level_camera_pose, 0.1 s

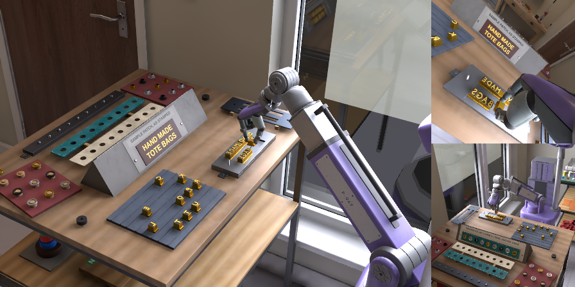R 119 959 1476, 12 99 -8, -85 14 51, 0, tips 15 36 121, 16 64 122, 7 33 70, -8 29 64, -17 31 56. Base. Camera 1021, 1 55 83, 100 -1 0
R530740619512599492415514551000t500500500i500500500m500500500r500500500l500500500 B500500500

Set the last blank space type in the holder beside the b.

R530740619512599493415514551001t502512495i502488497r500499500l500500501
